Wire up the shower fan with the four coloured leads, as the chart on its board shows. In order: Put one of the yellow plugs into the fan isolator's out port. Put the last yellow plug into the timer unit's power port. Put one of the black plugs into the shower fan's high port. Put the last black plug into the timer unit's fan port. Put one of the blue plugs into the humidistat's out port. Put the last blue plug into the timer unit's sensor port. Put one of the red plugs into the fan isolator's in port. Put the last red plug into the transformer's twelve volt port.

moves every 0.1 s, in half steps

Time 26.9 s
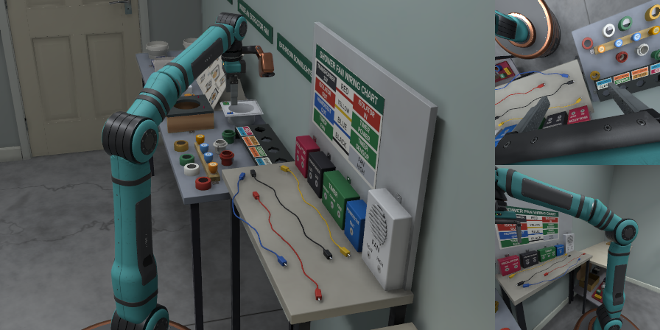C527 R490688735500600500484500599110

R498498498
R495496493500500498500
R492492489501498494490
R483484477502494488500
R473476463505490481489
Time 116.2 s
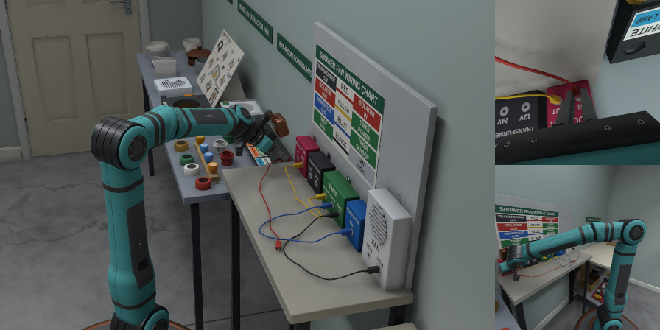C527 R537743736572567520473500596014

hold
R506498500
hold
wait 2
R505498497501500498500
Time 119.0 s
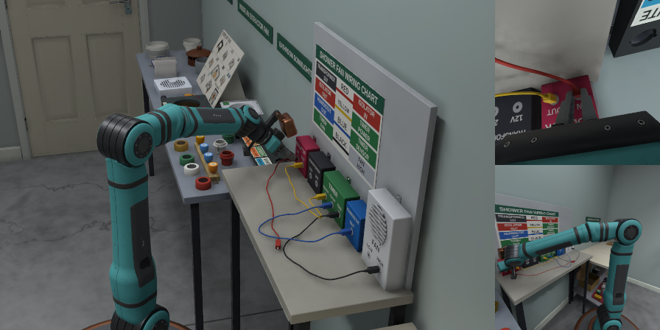C527 R543743737572566519475500597014

hold
hold
hold
hold
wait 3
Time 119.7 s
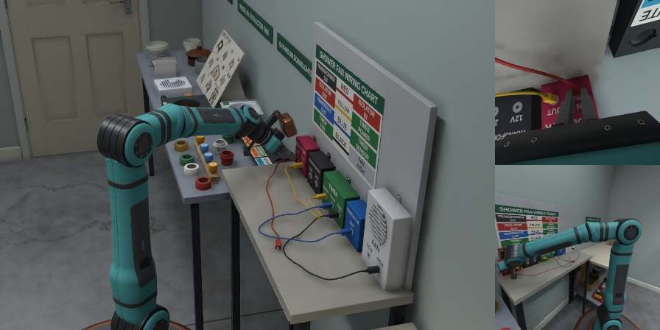C527 R543743737572566519474500597014

R499496498500500500518
hold
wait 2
R497496497
R492492492501506498500
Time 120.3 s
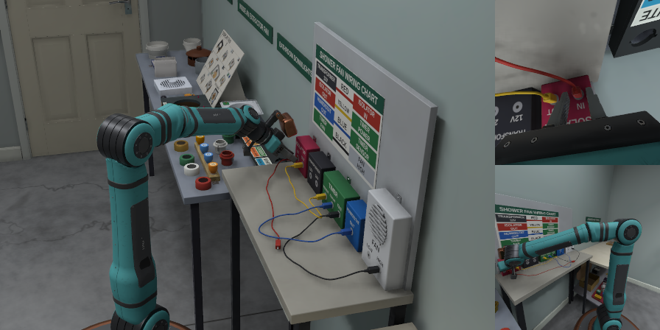C527 R543743737572566519474500597032

R488488482501514498500
R481478468500526498500
R480472452500536500500
R481470433500544500500
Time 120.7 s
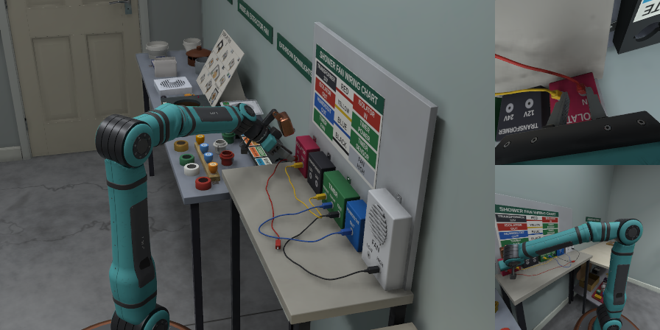C527 R541740733575566512485499599033

R487476413500550500500
R491482399500552500500
R496488390498552500500
R497490384498552500500
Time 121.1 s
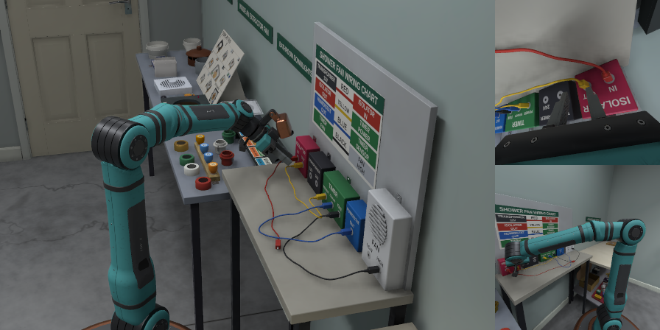C527 R539738721575566494509499600032

R497490381498552500500
R496492380498554500500
R496492381500554500500
R496492382500554500500
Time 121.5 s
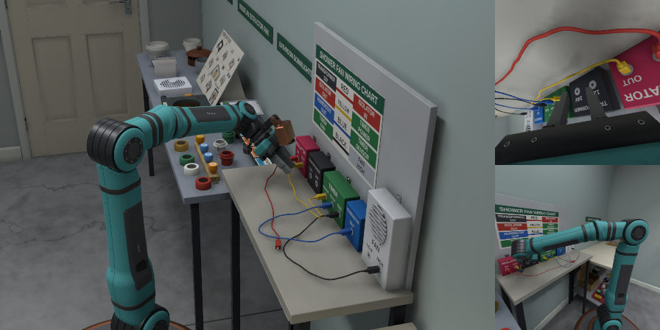C527 R539737702570566472537500593032

R496492382500554500500
R493492381498554501500
R492492382498554501500
R491492384498552501500
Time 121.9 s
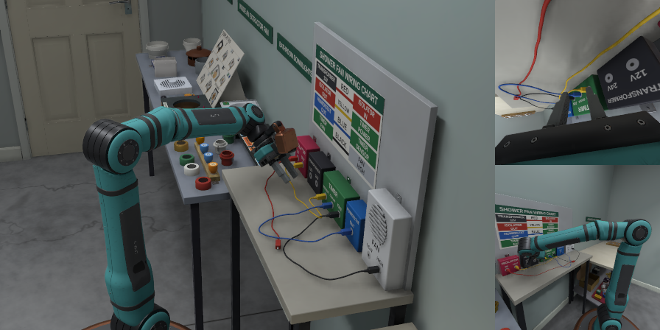C527 R538735681557566451565499576032

R493492385498552501500
R491492384499552501500
R492494384500554500500
R491492386500554500500
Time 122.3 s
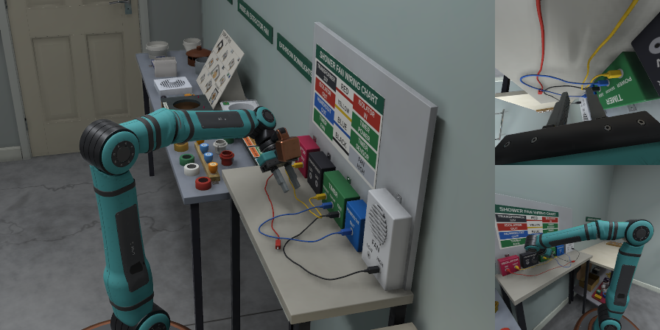C527 R537735666543566439582500557032

R491494388500554500500
R490492392499550502500
R490492399499548502500
R491494414499540502500
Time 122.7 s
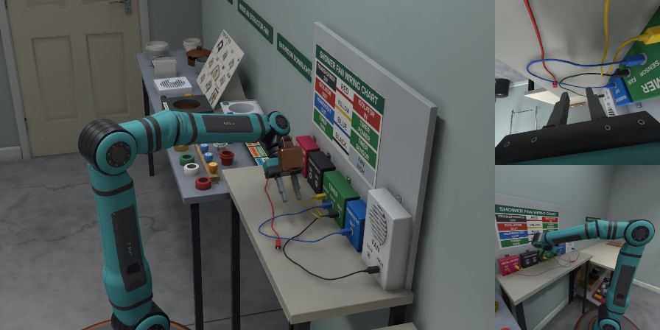C527 R536734646521567429596500528032

R493494431500534500500
R495496452500524500500
R496496467500516500500
hold
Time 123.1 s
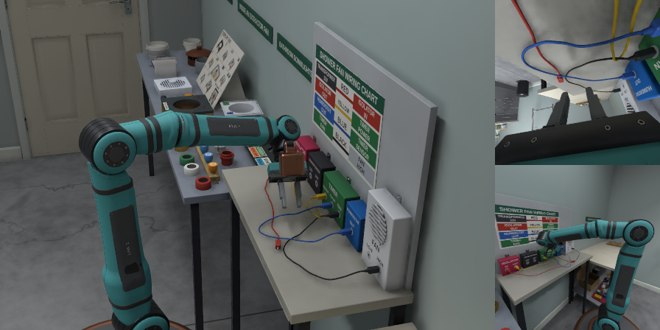C527 R535733637510567427599500513032

hold
hold
hold
R493502491500502500500
R486506480500506500500
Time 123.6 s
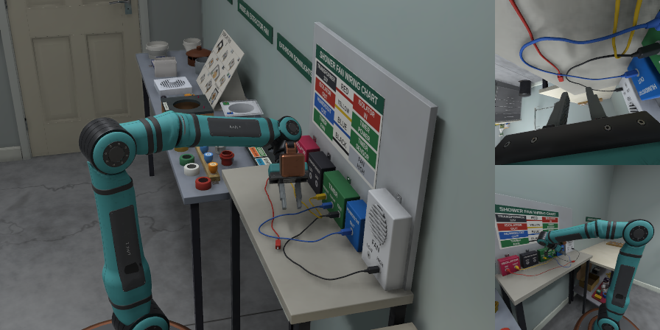C527 R535733635508567426599500511032

R474516461500512500500
R464522442500518500500
R456530430500522500500
R454532425500524500500
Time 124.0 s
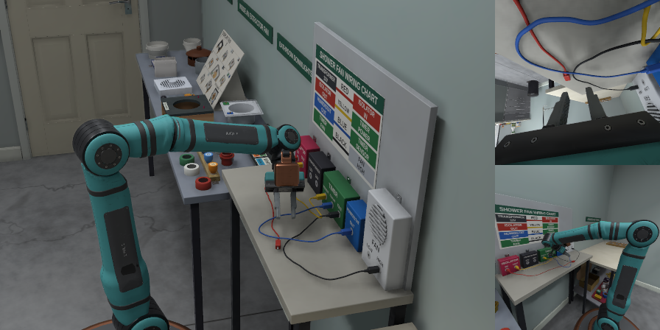C527 R530737626501567426600500501032

R460542435500522500500
R470546450500516500500
R481550471
R489550483
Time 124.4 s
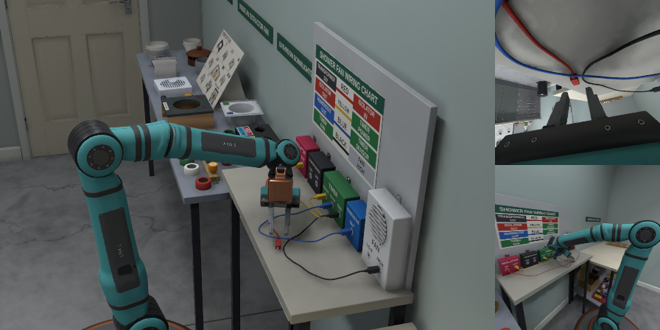C527 R525744619494567426600500493032

R495542492
R498532496
hold
R498506498
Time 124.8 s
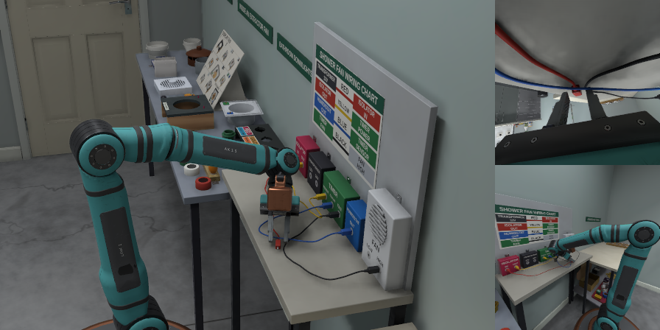C527 R525750618494567426600500492032

hold
R498498498500502500468
hold
hold
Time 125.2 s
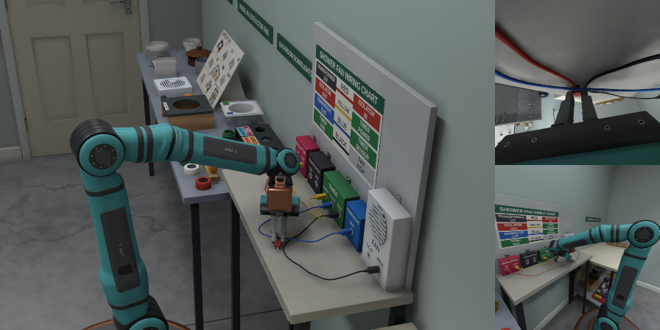C527 R525750618494567426600500492014

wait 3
R492488501
R482476504500498498500
R460464507500494498500
R437458513500488500500
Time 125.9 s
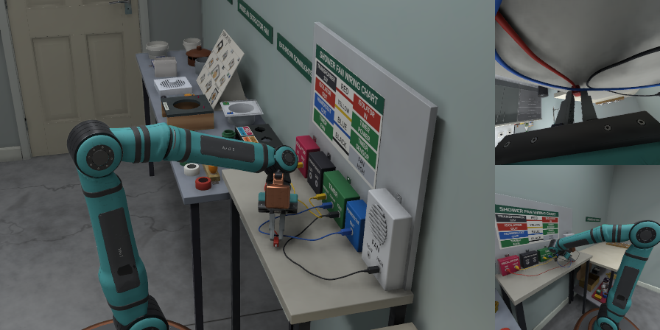C527 R523748618495567426600500493014

R409462517500480500500
R391468524500472500500
R395476533500464500500
R411480545500458500500
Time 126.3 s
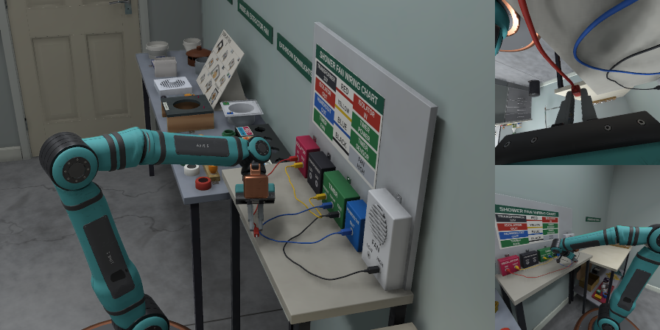C527 R508742622505566425600499507014

R448486557502454502500
R480488566502452502500
R504490572502450502500
R515492576500450500500
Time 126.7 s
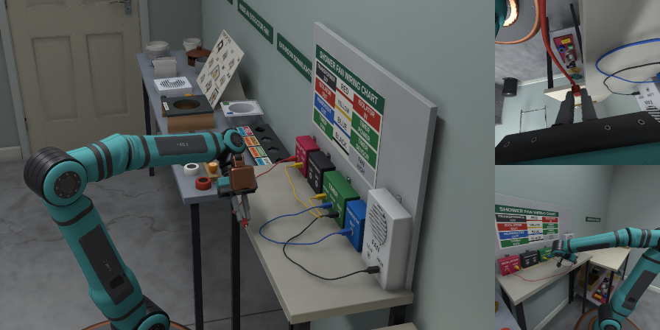C527 R502740632524567429595500532014

R520492579500450500500
R521492580500450500500
R527492581502450501500
R530492583503450499500
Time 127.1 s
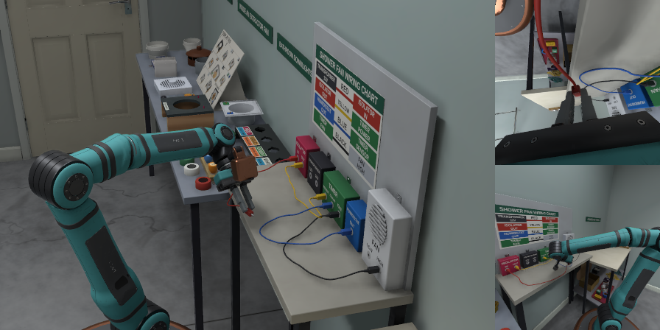C527 R505739643540566437584501554014

R537492584503448499500
R542494585501448498500
R549496586501448499500
R554496587500450500500
